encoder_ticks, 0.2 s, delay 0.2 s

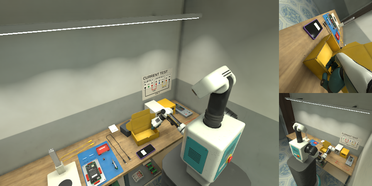R joints 20 8 86 42 -82 -86, 528 -193 50, 34 -5 -94, 15 99 0, 1, tips 18 34 106, 19 54 109, 7 45 63, -10 43 56, -22 41 51. Torso joints 426. Base. Camera -181 488 999, 70 -52 -50, -61 -79 -4
2275,2140,3024,2528,1118,1064,1,18,34,106,19,54,109,7,45,63,-10,43,56,-22,41,51,426,0,0,2048

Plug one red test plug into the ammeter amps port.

2294,2083,2997,2481,1111,1045,0,19,46,100,22,42,101,7,45,63,-10,43,56,-21,41,52,426,0,0,2048
